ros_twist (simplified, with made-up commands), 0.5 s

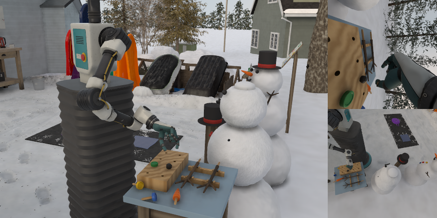R 100 -459 863, -33 -64 -69, 81 -57 14, 26, tips 15 18 124, 15 76 125, 6 43 74, -10 40 66, -21 38 59. Base. Camera -805 -1447 1451, 63 72 -28, 75 -66 0

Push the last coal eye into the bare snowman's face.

twist: {linear: {x: -0.031, y: -0.001, z: -0.019}, angular: {x: 0.16, y: 0.18, z: 0.05}}
gripper: {position: 0.026}
thumb: {thumb_x: 0.000, thumb_y: 0.000, thumb_z: 0.000}
index: {index_x: 0.000, index_y: 0.000, index_z: 0.000}
middle: {middle_x: 0.000, middle_y: 0.000, middle_z: 0.000}
ring: {ring_x: 0.000, ring_y: 0.000, ring_z: 0.000}
little: {little_x: 0.000, little_y: 0.000, little_z: 0.000}
cmd_vel: {linear: {x: 0.000, y: 0.000}, angular: {z: 0.000}}
